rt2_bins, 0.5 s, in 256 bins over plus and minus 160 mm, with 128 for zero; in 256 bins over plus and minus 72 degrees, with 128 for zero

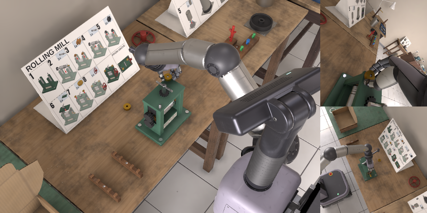R 521 -257 194, 1 0 -100, -31 -95 0, 24, tips 11 20 105, 17 57 106, 3 57 105, -10 53 102. Base. Camera -21 465 1241, 37 -46 -81, -78 -62 0

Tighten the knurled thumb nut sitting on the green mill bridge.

0 128 127 128 128 128 45 230 128 129 128 128 128 128 128 128 128 128 128 128 128 128 128
